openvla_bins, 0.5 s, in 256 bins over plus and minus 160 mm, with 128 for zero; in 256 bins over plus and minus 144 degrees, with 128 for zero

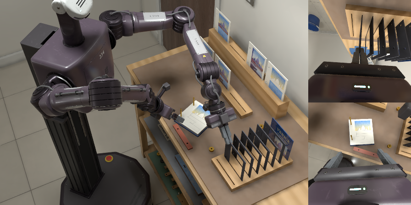R 70 48 1760, 49 27 83, 72 42 -56, 110. L 292 150 1643, 34 94 8, 90 -35 24, 2. Base. Camera 1498, -6 -67 -74

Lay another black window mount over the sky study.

128 128 128 128 128 128 255 125 105 105 127 127 128 1 128 128 128
